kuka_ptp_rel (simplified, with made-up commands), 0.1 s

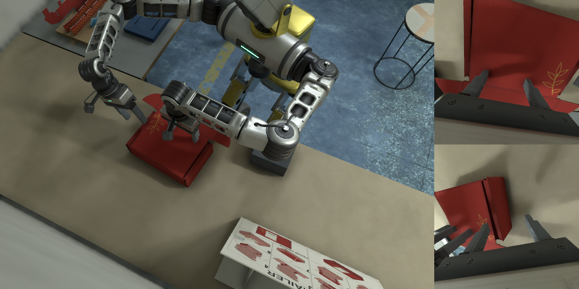R joints 104 43 -98 82 -57 81 -157, 493 -159 81, -9 43 -90, 22 -87 -44, 76. L joints 103 14 -89 89 -77 95 -94, 424 4 89, -1 0 -100, 19 -98 0, 76. Torso joints 226. Base. Camera 696 412 990, -31 -30 -90, -68 73 -1

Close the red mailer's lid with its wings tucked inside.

R: PTP_REL {A1 3.27, A2 -2.02, A3 -1.26, A4 3.73, A5 -3.19, A6 2.10, A7 3.78}
L: PTP_REL {A1 0.02, A2 -0.05, A3 0.00, A4 -0.06, A5 0.01, A6 0.03, A7 0.00}
